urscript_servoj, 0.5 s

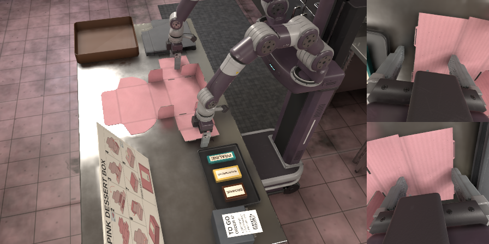R joints 8 49 13 86 6 28 -14, 515 -242 18, 5 4 -100, 1 -100 -4, 92. L joints 9 41 31 75 7 31 -15, 513 249 16, 5 -5 -100, 0 -100 5, 92. Torso joints 767. Base. Camera 791 1061 1086, -16 -63 -76, -97 23 1
servoj([0.1433, 0.8598, 0.2338, 1.5077, 0.1094, 0.4966, -0.2425]) # right
rq_move(4) # right
servoj([0.1621, 0.7186, 0.5345, 1.3040, 0.1183, 0.5414, -0.2611]) # left
rq_move(5) # left
set_torso([0.767])
set_base([0.000, 0.000, 0.0000])

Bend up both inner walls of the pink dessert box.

servoj([0.1650, 0.8921, 0.2277, 1.4729, 0.1215, 0.5103, -0.2814]) # right
servoj([0.1230, 0.6928, 0.5311, 1.3211, 0.1109, 0.5511, -0.2151]) # left
